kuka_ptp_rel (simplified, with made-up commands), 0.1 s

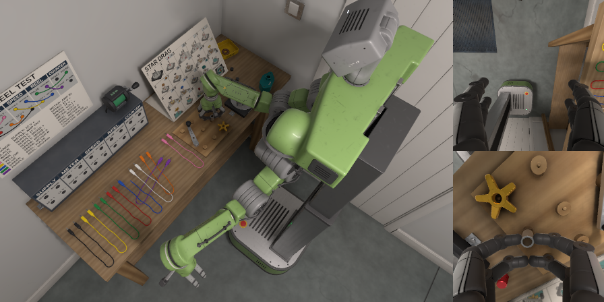R joints -20 13 23 65 136 126 100, 525 -33 26, 0 0 -100, 57 82 0, 13, tips 18 -16 129, 18 14 129, -18 8 127, -18 -8 127. L joints 80 -25 77 64 113 156 -147, 151 567 152, 1 -1 -100, 100 0 1, 126, tips 18 74 147, 18 -74 147, -18 -74 147, -18 74 147. Torso joints 766. Base. Camera -26 639 1309, 26 -39 -88, -79 -62 4

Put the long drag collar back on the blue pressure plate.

R: PTP_REL {A1 0.01, A2 -0.26, A3 0.88, A4 0.28, A5 -0.90, A6 1.45, A7 -0.91}
R: GRIP(0.0)
